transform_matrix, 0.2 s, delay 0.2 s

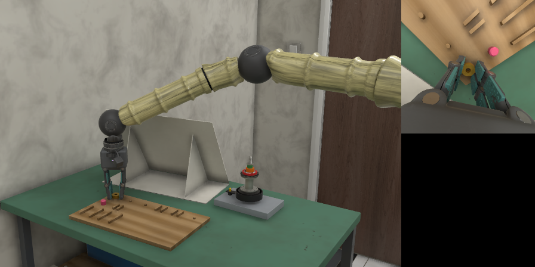R 937 -514 34, 0 1 -100, 99 11 0, 25. Base. Camera 602 861 614, 4 -96 -27, -100 -4 0
matrix: -0.114 0.993 0.002 0.937 0.993 0.114 0.009 -0.514 0.008 0.003 -1.000 0.034; gripper: 0.025
base: 0.000 0.000 0.000

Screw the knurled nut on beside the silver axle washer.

matrix: -0.226 0.974 0.000 0.915 0.974 0.226 0.008 -0.503 0.008 0.001 -1.000 0.065; gripper: 0.019
